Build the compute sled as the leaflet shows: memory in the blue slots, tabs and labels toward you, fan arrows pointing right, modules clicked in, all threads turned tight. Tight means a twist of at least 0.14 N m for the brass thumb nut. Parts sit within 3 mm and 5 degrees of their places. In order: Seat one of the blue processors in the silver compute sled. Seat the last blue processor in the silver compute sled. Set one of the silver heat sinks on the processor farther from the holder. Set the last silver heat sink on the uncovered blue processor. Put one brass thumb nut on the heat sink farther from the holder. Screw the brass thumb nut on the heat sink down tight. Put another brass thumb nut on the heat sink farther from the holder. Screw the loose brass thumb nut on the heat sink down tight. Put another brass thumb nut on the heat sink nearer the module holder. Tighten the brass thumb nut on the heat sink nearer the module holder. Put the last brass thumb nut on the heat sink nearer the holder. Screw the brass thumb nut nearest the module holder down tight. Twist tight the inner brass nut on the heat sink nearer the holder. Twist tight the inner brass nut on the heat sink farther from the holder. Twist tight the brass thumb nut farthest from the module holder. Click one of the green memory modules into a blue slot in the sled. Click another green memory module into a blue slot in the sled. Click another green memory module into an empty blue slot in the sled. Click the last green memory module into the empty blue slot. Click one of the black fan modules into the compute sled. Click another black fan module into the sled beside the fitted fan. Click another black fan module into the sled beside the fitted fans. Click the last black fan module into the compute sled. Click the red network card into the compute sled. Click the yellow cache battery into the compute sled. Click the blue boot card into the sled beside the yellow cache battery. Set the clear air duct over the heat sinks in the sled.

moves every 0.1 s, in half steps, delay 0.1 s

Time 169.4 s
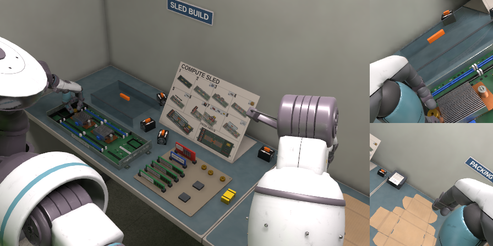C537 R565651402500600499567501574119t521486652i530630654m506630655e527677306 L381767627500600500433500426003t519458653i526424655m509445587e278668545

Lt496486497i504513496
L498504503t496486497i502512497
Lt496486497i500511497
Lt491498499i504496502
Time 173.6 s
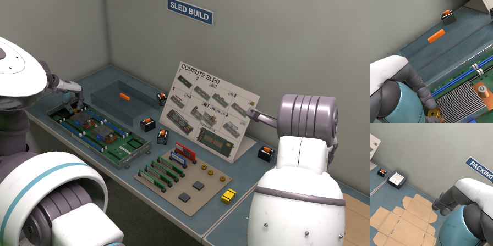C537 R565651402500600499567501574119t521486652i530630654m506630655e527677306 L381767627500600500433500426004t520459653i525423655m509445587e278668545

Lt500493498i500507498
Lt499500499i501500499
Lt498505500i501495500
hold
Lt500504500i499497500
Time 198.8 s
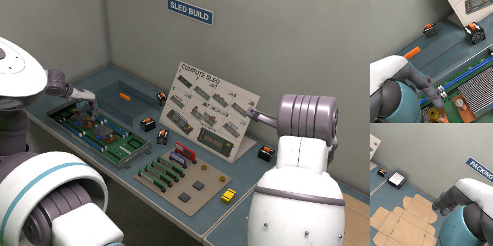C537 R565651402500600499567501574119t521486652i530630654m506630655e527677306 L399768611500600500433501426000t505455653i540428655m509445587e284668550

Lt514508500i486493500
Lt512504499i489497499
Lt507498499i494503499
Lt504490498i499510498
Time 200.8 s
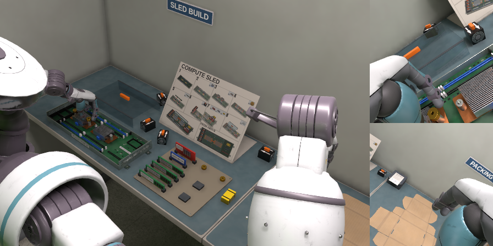C537 R565651402500600499567501574119t521486652i530630654m506630655e527677306 L399768611500600500433501426001t507457653i539426655m509445587e284668550

Lt514506500i487494500
Lt510500499i492501499
Lt505492498i497508498
Lt502487498i500513498
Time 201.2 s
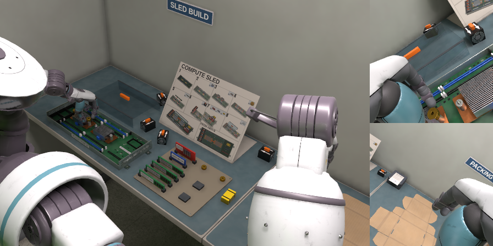C537 R565651402500600499567501574119t521486652i530630654m506630655e527677306 L399767611500600500433501426011t521463653i525420655m509445587e284668550

Lt499488498i501513498
Li502512497
Lt498489497i503512496
Lt497488497i504512496
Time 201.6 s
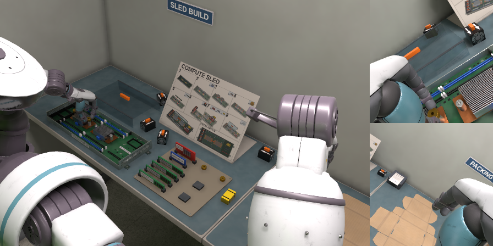C537 R565651402500600499567501574119t521486652i530630654m506630655e527677306 L399767611501600500433501426005t521460653i524424655m509445587e284668550

Lt497487497i505513496
Lt498486498i505513497
Lt499486498i504513497
Lt499486498i502513497
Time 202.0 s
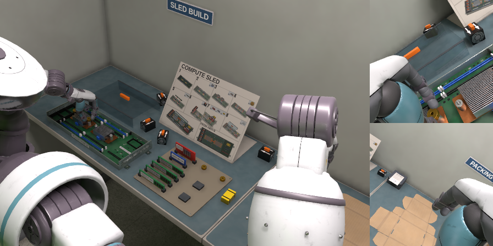C537 R565651402500600499567501574119t521486652i530630654m506630655e527677306 L399767611500600500433501426002t515458653i531426655m509445587e284668550

Lt501486498i501513497
Lt497497500i503503500
Lt496500500i504500500
Lt495502500i504498500
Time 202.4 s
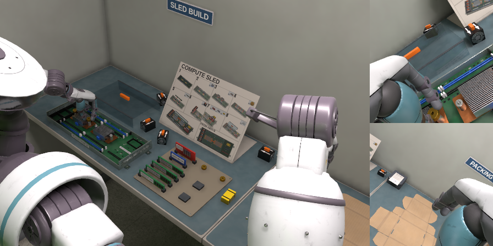C537 R565651402500600499567501574119t521486652i530630654m506630655e527677306 L399767611500600500433501426000t509454653i537430655m509445587e284668550

Lt498503499i501496499
Lt505507500i496493500
Lt512508500i489491500
Lt515508500i487493500
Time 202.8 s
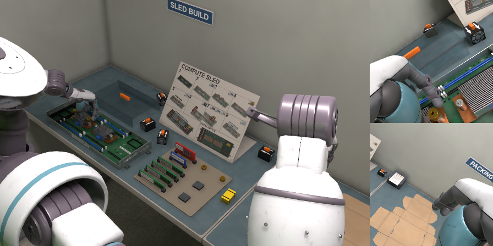C537 R565651402500600499567501574119t521486652i530630654m506630655e527677306 L399768611500600500433501426001t507457653i538426655m509445587e284668550

Lt511503499i489498499
Lt506496499i495505499
Lt503489498i499511498
Lt502487498i501513498
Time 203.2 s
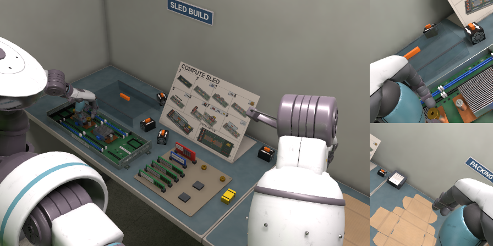C537 R565651402500600499567501574119t521486652i530630654m506630655e527677306 L399767611500600500433501426009t522462652i524421654m509445587e284668550

Lt499489498i502512498
Lt498489497i503512497
Lt497488497
Lt497488497i504512496
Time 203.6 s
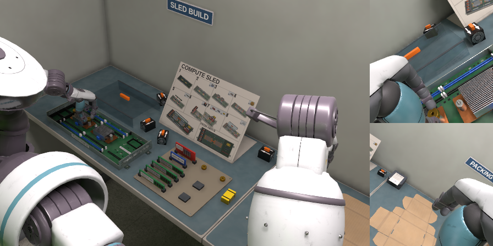C537 R565651402500600499567501574119t521486652i530630654m506630655e527677306 L399767611501600500433501426004t520459653i525424655m509445587e284668550

Lt497487497i505513496
Lt497486498i505513497
Lt498485498i503514497
Lt499485498i501514497
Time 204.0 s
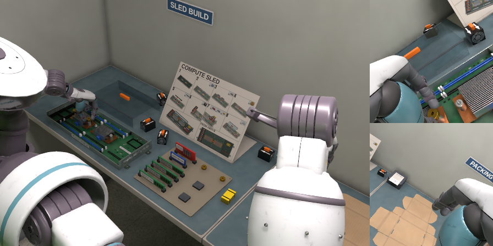C537 R565651402500600499567501574119t521486652i530630654m506630655e527677306 L399767611500600500433501426002t514458653i532426655m509445587e284668550

Li500513496
Lt496498499i503501499
Lt496501500i505498500
Lt497503500i503496500
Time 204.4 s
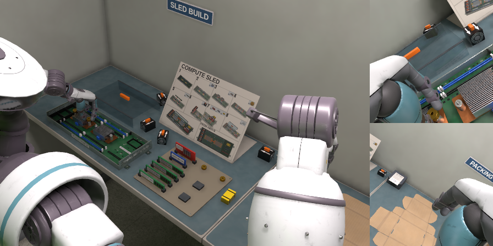C537 R565651402500600499567501574119t521486652i530630654m506630655e527677306 L399767611500600500433501426000t508454653i537431655m509445587e284668550

Lt502505500i499494500
Lt509508500i492492500
Lt514508500i487492500
Lt513505500i487496500
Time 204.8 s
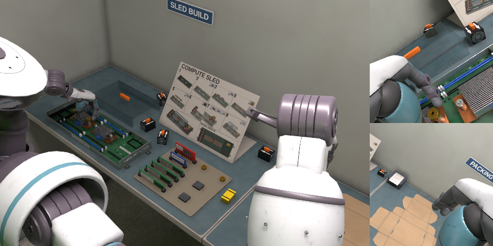C537 R565651402500600499567501574119t521486652i530630654m506630655e527677306 L399767611500600500433501426006t511460653i534422655m509445587e284668550

Lt508499499i492502499
Lt504492498i498509498
Lt502487498i501513498
Lt499488498i502513498
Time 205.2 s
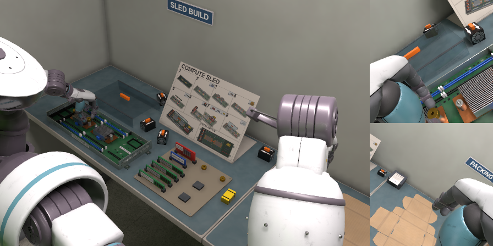C537 R565651402500600499567501574119t521486652i530630654m506630655e527677306 L399767611500600500433501426006t522460652i524423654m509445587e284668550

Li502512497
Lt498489497i503512496
Lt498488497i504512496
Lt498487497i505513496
